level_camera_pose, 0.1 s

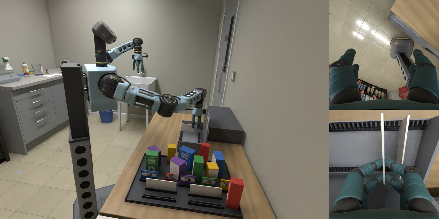R 226 496 1078, -1 100 -1, 18 1 98, 0, tips 19 -8 130, 19 6 130, -19 7 130, -19 -7 130. L -213 211 1523, 0 100 0, 42 0 -91, 112, tips 19 66 131, 19 -66 131, -19 -66 131, -19 66 131. Base. Camera 1431, 1 34 94, 100 -4 0
R556624520499600499518501598000t500500500i500500500m500500500r500500500 L447553631500600500542500409112t500500500i500500500m500500500r500500500 B500500500

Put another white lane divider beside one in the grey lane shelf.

R556627519t500507497i500489495m500489494r500512495
